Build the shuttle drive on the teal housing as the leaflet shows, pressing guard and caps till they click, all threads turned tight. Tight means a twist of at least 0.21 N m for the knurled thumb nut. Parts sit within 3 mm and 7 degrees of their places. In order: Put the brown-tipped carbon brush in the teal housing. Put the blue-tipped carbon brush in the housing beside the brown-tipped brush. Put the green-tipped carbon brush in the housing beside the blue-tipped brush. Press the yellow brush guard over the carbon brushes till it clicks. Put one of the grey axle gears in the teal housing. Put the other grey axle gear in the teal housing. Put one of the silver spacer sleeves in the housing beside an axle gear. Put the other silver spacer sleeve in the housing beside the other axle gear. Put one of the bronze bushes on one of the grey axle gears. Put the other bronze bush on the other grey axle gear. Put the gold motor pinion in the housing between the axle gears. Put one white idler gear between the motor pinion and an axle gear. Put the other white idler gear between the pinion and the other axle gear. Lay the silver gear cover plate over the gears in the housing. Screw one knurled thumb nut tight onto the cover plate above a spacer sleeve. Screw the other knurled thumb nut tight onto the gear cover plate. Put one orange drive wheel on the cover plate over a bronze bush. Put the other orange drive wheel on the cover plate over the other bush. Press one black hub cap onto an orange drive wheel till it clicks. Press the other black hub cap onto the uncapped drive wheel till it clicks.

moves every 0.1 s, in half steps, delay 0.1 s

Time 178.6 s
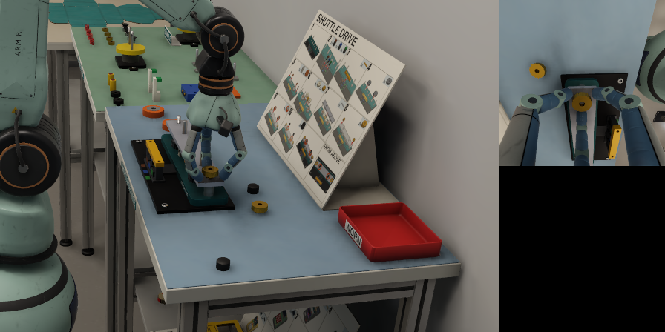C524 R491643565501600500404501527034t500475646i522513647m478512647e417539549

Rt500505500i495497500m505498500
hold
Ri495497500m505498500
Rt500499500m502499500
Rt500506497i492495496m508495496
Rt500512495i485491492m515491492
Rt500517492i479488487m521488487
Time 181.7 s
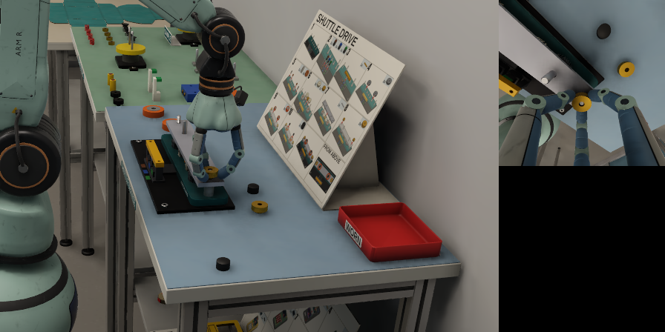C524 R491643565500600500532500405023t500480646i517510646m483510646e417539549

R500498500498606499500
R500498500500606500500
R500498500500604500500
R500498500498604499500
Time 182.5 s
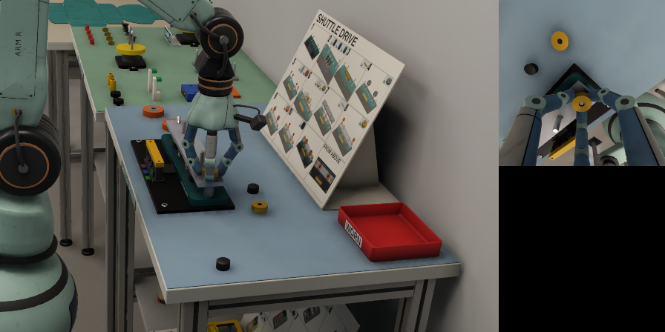C524 R491643565501600500411500455023t500480646i517510646m483510646e417539549

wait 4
R500496500
hold
hold
R500496500500494500500t500512495i485492493m514490493
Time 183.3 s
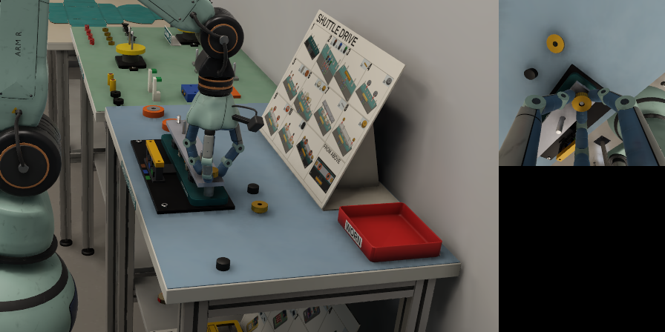C524 R491643565501600500409500459023t500480646i517510646m483510646e417539549

R500496500500482500500t500504499i495497498m505497498
R500498500500448500500t500499500i501500500m499501500
R500498500500414500500t500497500i503501500m498502500
R500498500500400500500
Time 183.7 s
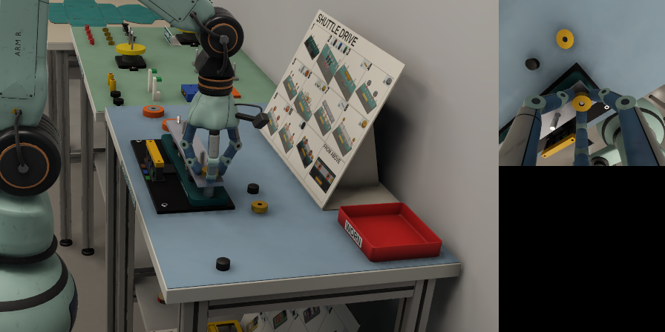C524 R491643565501600499431500428028t500478646i519511647m480511647e416539549

R500498500500396500500m499501499
R500500500500398500500i502501500
R500502500502396501500t500499500m498501500
R500500500502396501500
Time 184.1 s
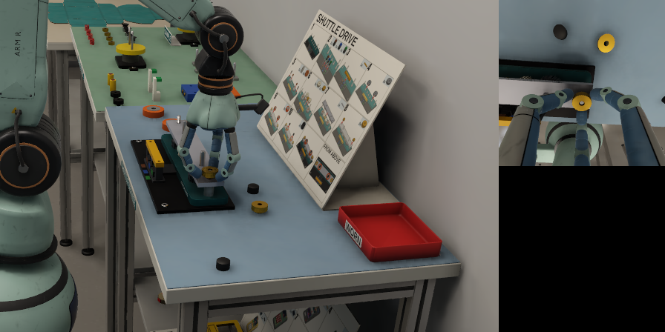C524 R491642565501600500493500400031t500476646i521512647m480511646e416539549

R500500500500396500500t500499500
R500500500500396500500t500499500
R500500500500396500500
R500500500500396500500
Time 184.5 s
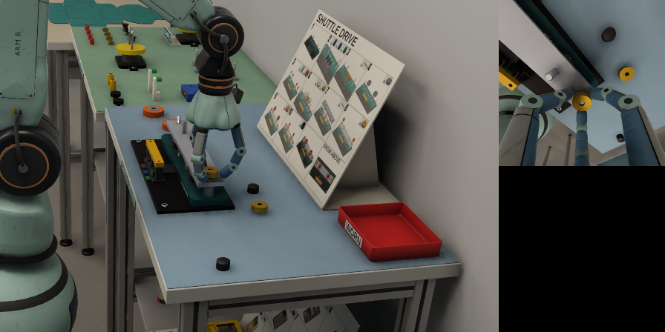C524 R491643565501600500566499425033t500475646i521512647m479512646e416539549

R500500500500396500500
R500500500500396500500
R500500500500396500500
R500500500500396500500
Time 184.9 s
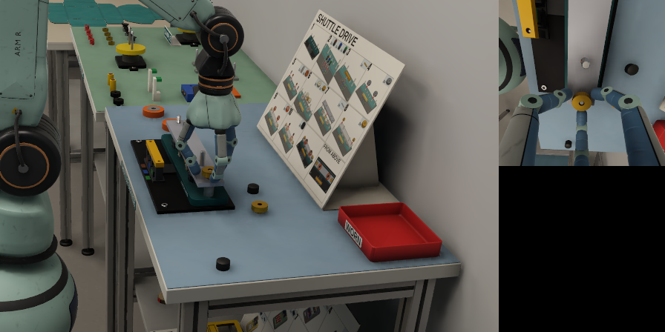C524 R491643565501600500600499494033t500475646i521512647m479512646e416539549

R500500500500398500500
R500500500500396500500
R500500500500396500500
R500500500500396500500
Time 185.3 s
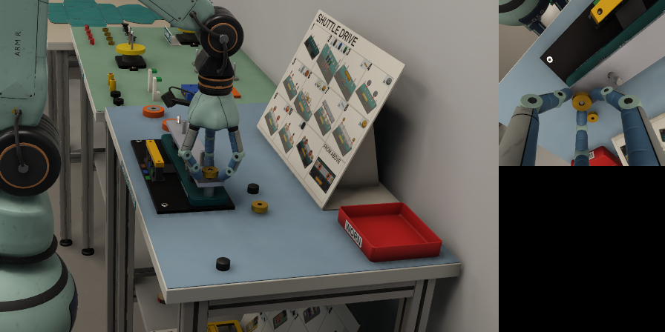C524 R491643565501600500575499566033t500475646i521512647m479512646e416539549

R500500500500396500500
R500500500500398500500
R500500500500396500500
R500500500500396500500
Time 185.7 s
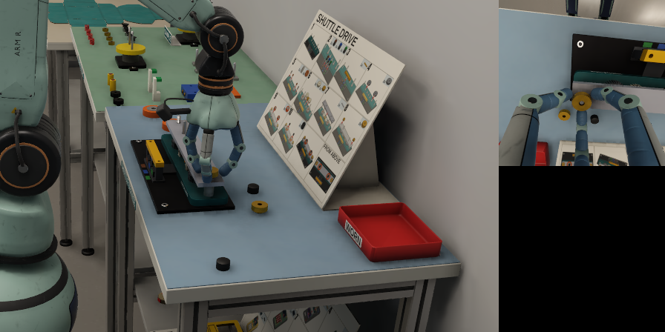C524 R491643565501600500496500600033t500475646i521512647m479512646e416539549

R500500500500396500500
R500500500500398500500
R500500500500396500500
R500500500500396500500
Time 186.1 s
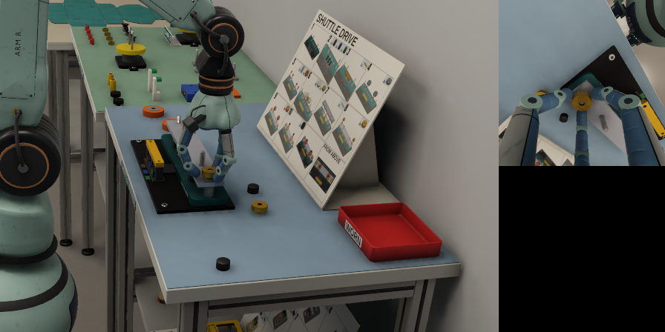C524 R491643565500600500433500574033t500475646i521512647m479512646e417539549

R500500500500404500500
R500500500500442500500
R500500500500480500500
hold
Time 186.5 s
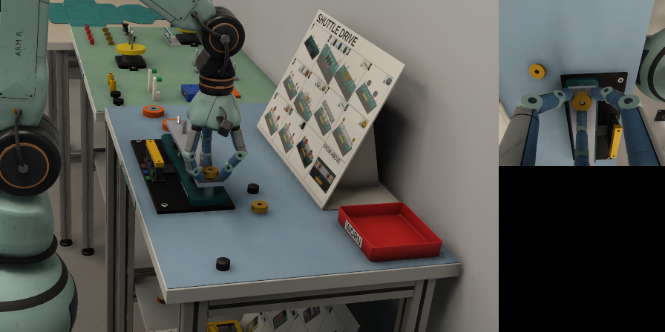C524 R491643565500600500404500527033t500475646i521512647m479512646e417539549

hold
hold
hold
R500502500
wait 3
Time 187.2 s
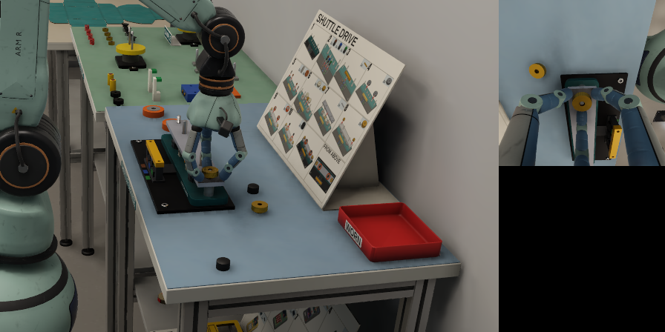C524 R491643565500600500404500527033t500475646i521512647m479512646e417539549

Rt500504500i495498500m504498500
hold
Rt500504500i495497500
Rt500504500i500500499m501499500
Rt500505498i492495496m507496497
Rt500511495i484491492m514492493
Rt500513494i481489490m517490491
Rt500510495i485491492m514493493
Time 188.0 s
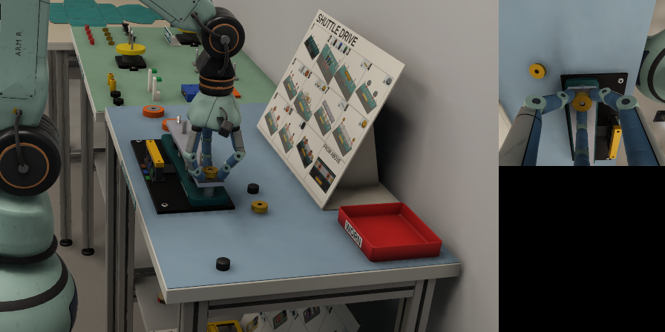C524 R491643565500600500404500527025t500480646i518510646m482510646e417539549

R500500500500522500500i486492493
R500500500500566500500
R500500500500596500500i485492493
R500500500498602499500i484492492m513491493
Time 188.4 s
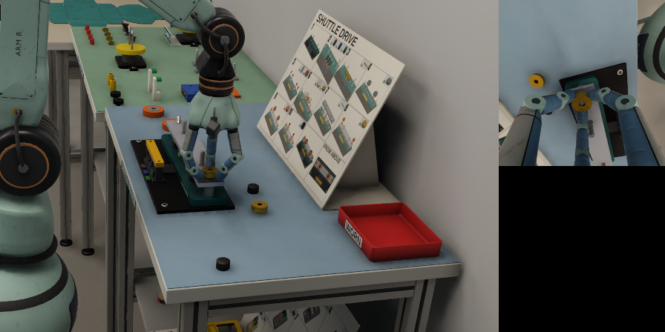C524 R491643565500600500424500565024t500480646i518509646m483511646e417539549

R500500500498604499500t500512495i481492491m515490492
R500500500500604500500t500513494i480491489m516488490
R500500500500604500500t500514494i479490489m517488490
R500500500500604500500
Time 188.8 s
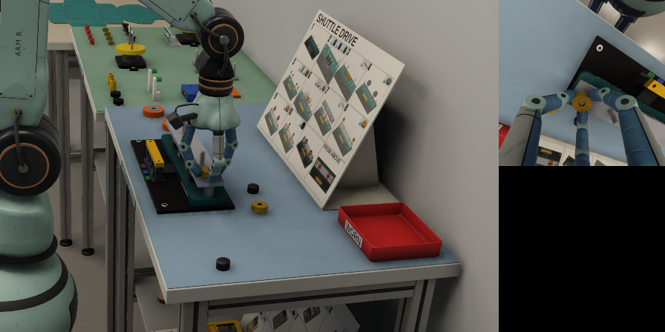C524 R491643565501600499492501600024t500480646i518509646m483510646e417539549

R500500500500606500500t500514493
R500500500500606500500
R500500500500604500500
R500500500500606500500
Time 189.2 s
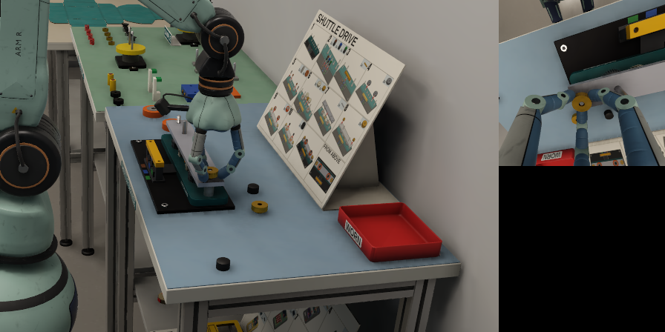C524 R491643565501600500566500575024t500480646i518509646m483510646e417539549

R500500500500604500500
R500500500500604500500
R500500500500604500500i479491489
R500498500500606500500
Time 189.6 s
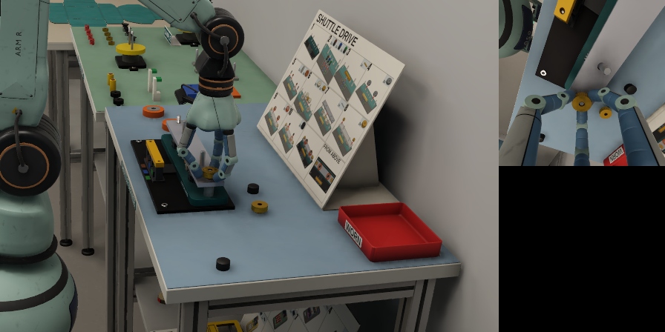C524 R491643565501600500600499505024t500480646i518509646m483510646e417539549

R500498500500604500500
R500500500500606500500
R500500500500606500500
R500500500500604500500
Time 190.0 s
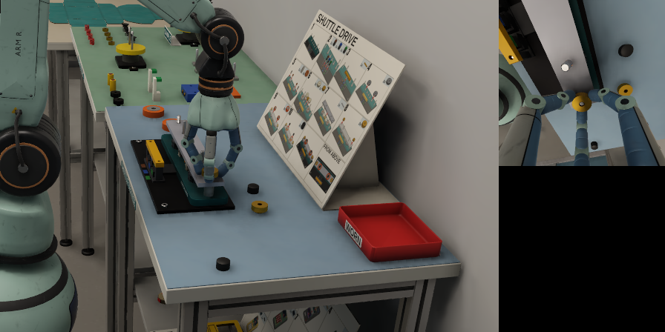C524 R491643565501600500580500439024t500480646i517510646m483510646e417539549

R500500500500604500500
R500500500500604500500
R500500500500604500500
R500500500500604500500
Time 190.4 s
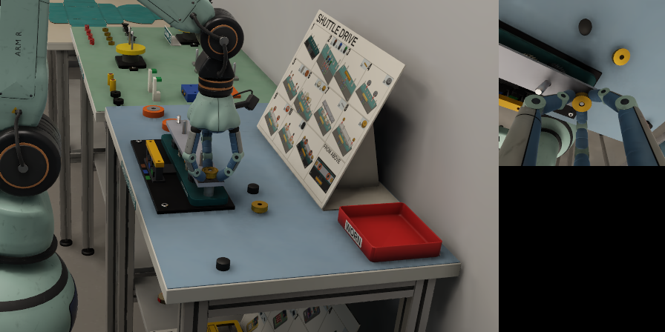C524 R491643565501600500502500400024t500480646i517510646m483510646e417539549

R500500500499604502500
R500498500499604502500
R500500500498604499500
R500500500498606499500
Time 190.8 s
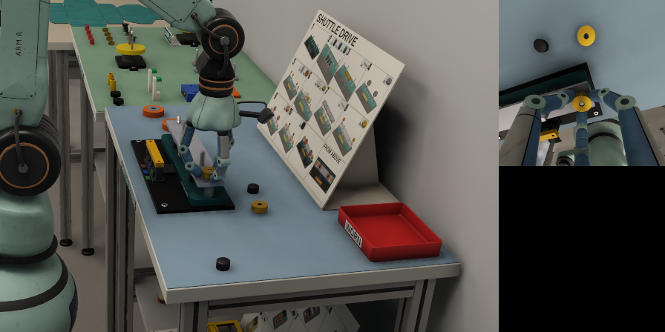C524 R491643565501600500430500428024t500480646i517510646m483510646e417539549

R500498500500582500500
R500500500500538500500
R500500500500510500500t500512495i482493491m515490492
Rt500509496i485495493m512491494
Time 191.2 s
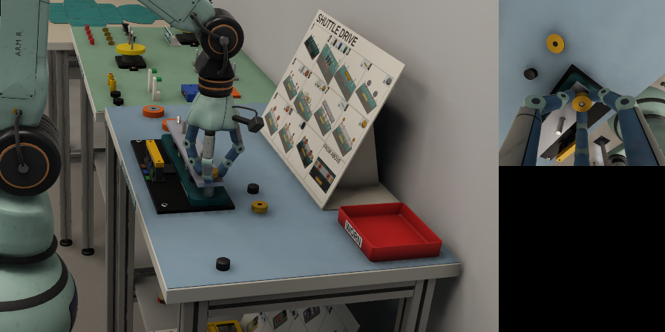C524 R491643565501600500409500459024t500480646i517510646m483510646e417539549

hold
R500500500500496500500t500505498i492497497m506496497
R500500500500490500500t500501500i500499500m501500500
R500500500500468500500t500498500i502501500m499501500
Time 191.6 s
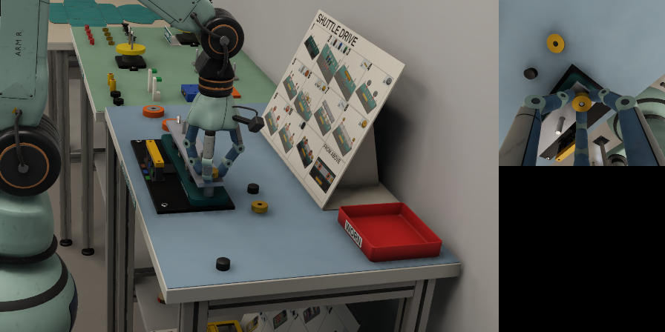C524 R491643565501600500410500456026t500479646i518511646m481510646e417539549

R499500502500430500500t500497500i502501500m498502500
R500500500500404500500
R500500500500396500500t500499500
R500500500500396500500i502500500
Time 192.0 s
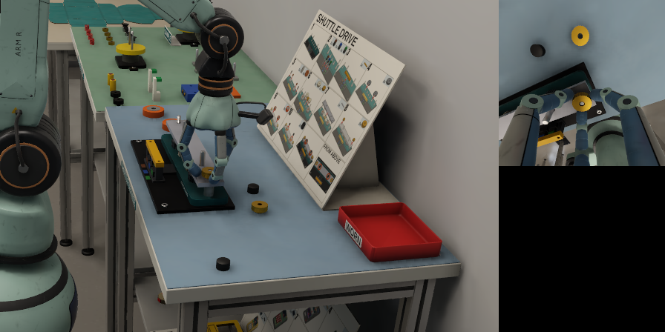C524 R491643565501600499446500416030t500476646i519512647m480512646e417539549

R500500500502398501500
R500500500502396501500t500499500i502501500m499500500
R500500500500396500500m499501500
R500500500500396500500
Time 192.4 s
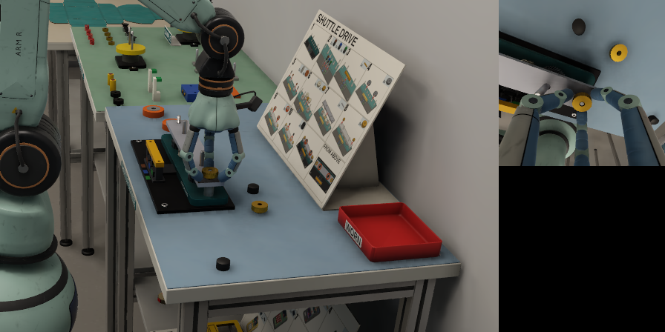C524 R491643565501600499532499405033t500476646i521512647m479512646e417539549

R500500500500396500500
R500500500500398500500t500499500
R500498500500398500500
R500498500502398501500
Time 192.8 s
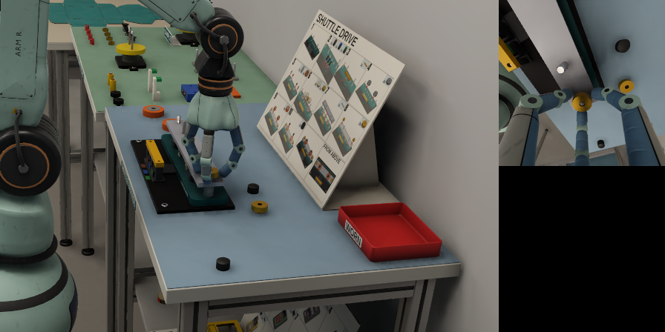C524 R491643565501600499585499447034t500475646i522513647m479513646e417539549

R500500500502396501500
R500502500500396500500
R500500500500398500500
R500500500500396500500
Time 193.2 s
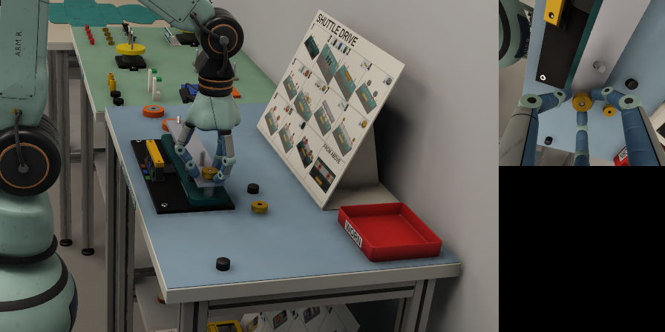C524 R491643565501600500594500533034t500475646i522513647m479513646e417539549

R500500500500396500500
R500500500500396500500
R500500500500396500500
R500500500500396500500
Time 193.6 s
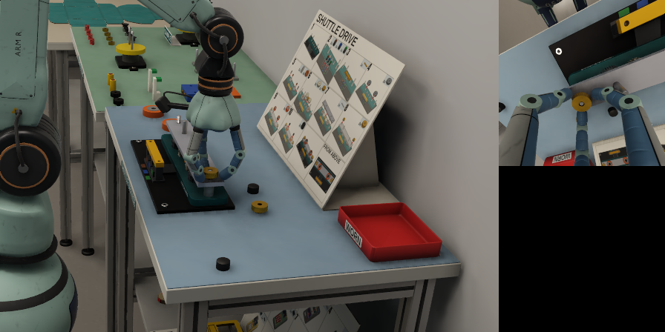C524 R491643565501600500552500586034t500475646i522513647m479513646e417539549

R500500500500396500500
R500500500500398500500
R500500500500398500500
R500498500500396500500
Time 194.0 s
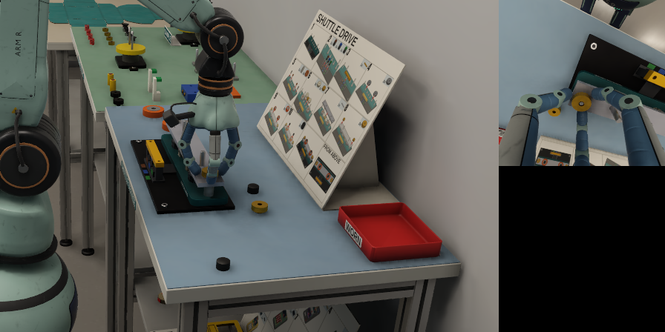C524 R491643565501600500467500594034t500475646i522513647m479513646e417539549

R500498500500394500500
R500500500500396500500
R500500500500398500500
R500500500500420500500
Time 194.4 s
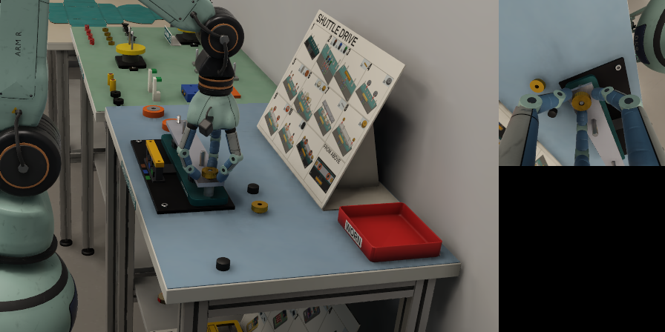C524 R491643565500600500414501551034t500475646i522513647m479513646e417539549

R500500500500464500500
hold
R500500500500500500500
hold
Rt500504500i496497500m503498500
hold
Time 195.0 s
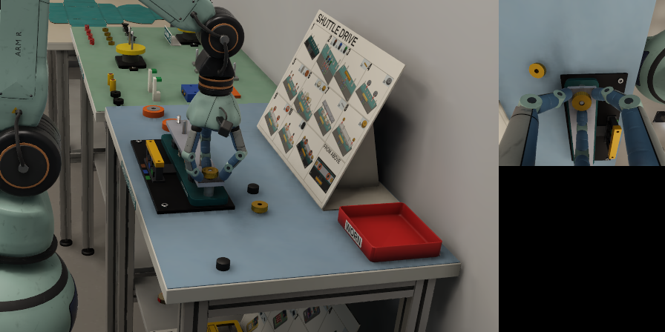C524 R491643565500600499404501526034t500475646i522513647m479513646e417539549

Ri496497500m503498500
Rt500504500i495498500m504498500
Rt500499500i500500499m504498500
Rt500499500i498499499m500499500
Rt500506498i491495496m507496497
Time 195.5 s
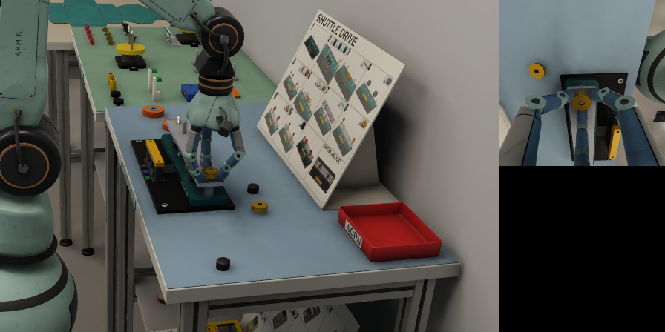C524 R491643565500600499404501527027t500477646i519511647m482510647e417539549

Rt500511496i485491493m513492493
R500500500500524500500i486492493
R500500500500566500500t500510496i485492493m514492493
R500500500500594500500m513492493
R500500500500602500500t500511495i484492492m514492492
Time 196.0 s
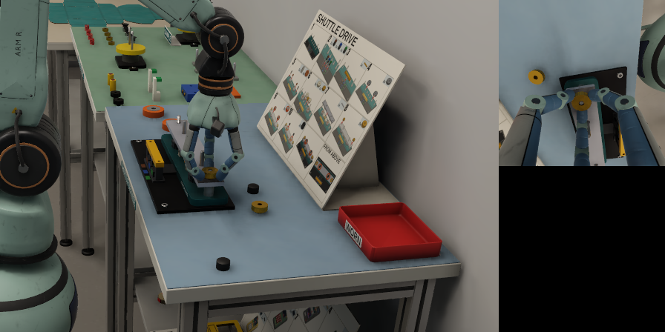C524 R491643565500600500418501557024t500479646i517509646m483510646e417539549

R500500500500604500500t500513494i482491490m516490491
R500500500500604500500t500514493i480490489m518489490
R500500500500604500500t500515493i479489488m518489489
R500500500500606500500
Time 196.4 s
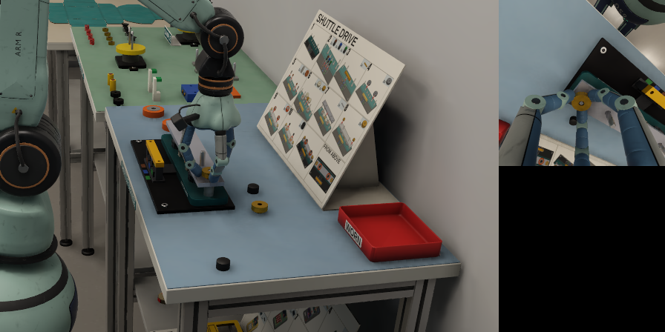C524 R491643565501600500472500596023t500480646i517509646m483510646e417539549

R500500500500604500500m519489489
R500500500500604500500
R500500500500606500500
R500500500500606500500
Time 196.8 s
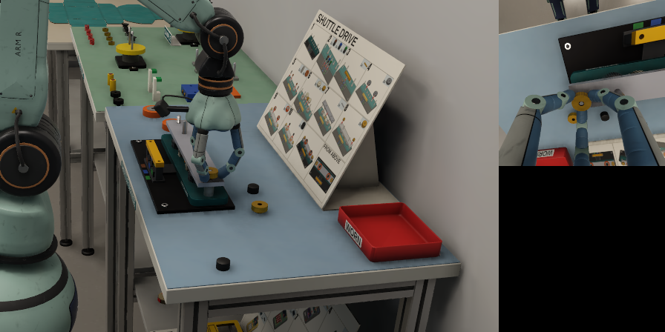C524 R491643565501600500558500581023t500480646i517510646m483510646e417539549

R500500500500604500500
R498500499500604500500
R498500499500606500500
R500500500500606500500
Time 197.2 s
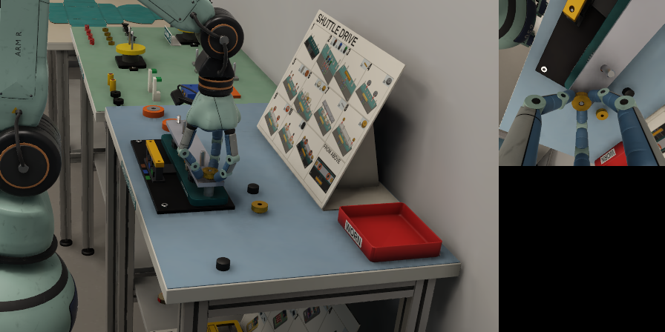C524 R491643565501600500599499515023t500480646i517510646m483510646e417539549

R500500500500606500500
R499500502500604500500
R499500502500606500500
R500500500500606500500
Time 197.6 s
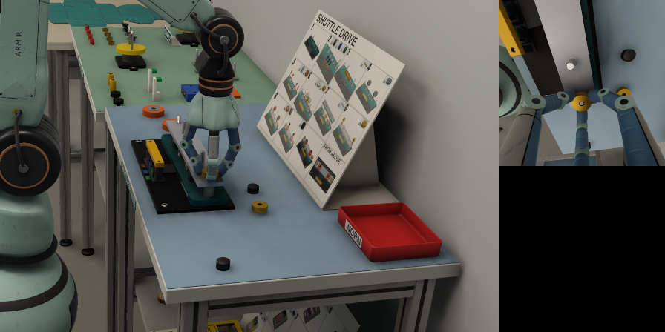C524 R491643565501600499585499448023t500480646i517510646m483510646e417539549

R500500500500606500500
R499500502500604500500
R499500502500602500500
R499500502500604500500
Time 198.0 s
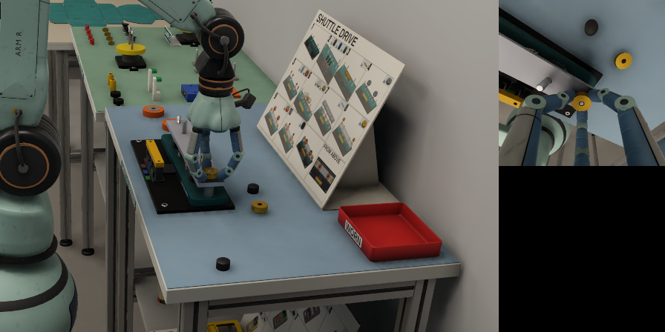C524 R491643565500600500522499403023t500480646i517510646m483510646e417539549

R500500500500606500500
R500500500500604500500
R499500502500606500500
R499500502500606500500
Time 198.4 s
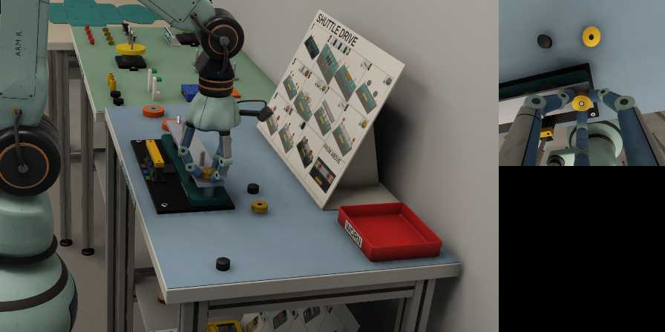C524 R491643565500600500446500416023t500480646i517510646m483510646e417539549

R500500500500580500500
R500500500500536500500
R502500501500510500500t500512494i482491490m515490491
Rt500510496i485493493m512492494
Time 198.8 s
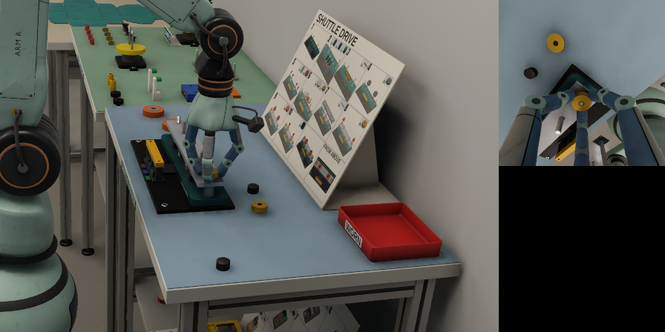C524 R491643565501600500409501458023t500480646i517510646m483510646e417539549

hold
R500500500500496500500t500505498i492496497m507496497
R500500500500490500500t500500499i500499500m501500500
R499500502500466500500t500498500i502501500m499501500
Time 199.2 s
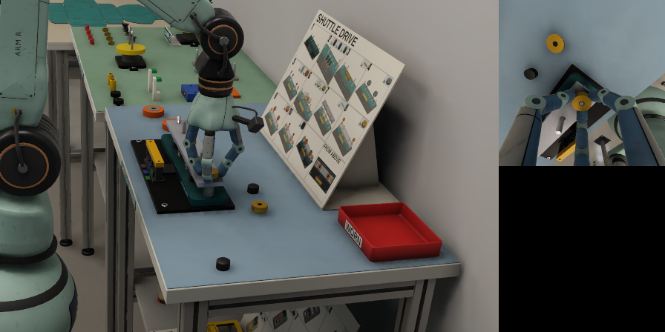C524 R491643565501600500410501457024t500479646i517510647m482510646e417539549

R499500502500430500500t500497500i503501500m498502500
R500500500500406500500
R500500500500396500500
R500500500500396500500
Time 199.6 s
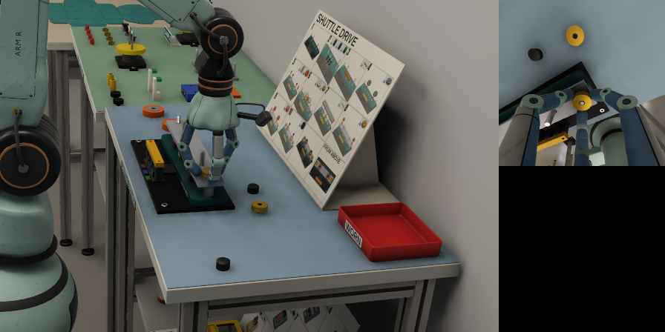C524 R491643565500600500438500421030t500477646i520512647m481512646e417539549

R500500500500398500500i502501500m498501500
R500500500500398500500
R500500500500396500500t500499500
R500500500500396500500
